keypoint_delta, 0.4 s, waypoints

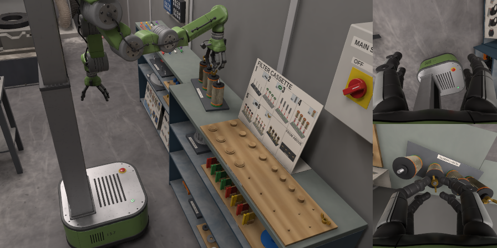R 160 683 1495, 0 100 0, -55 0 83, 16, tips 18 -15 147, 18 17 147, -18 18 146, -18 -18 146. L -522 1015 1732, 0 100 0, 100 0 0, 126, tips 18 74 147, 18 -74 147, -18 -74 147, -18 74 147. Base. Camera 1622, 2 57 82, 100 -3 0

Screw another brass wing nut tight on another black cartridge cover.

R500516501498500506501500491t500502500i500497500m500497500r500503500 L500500500 B500500500
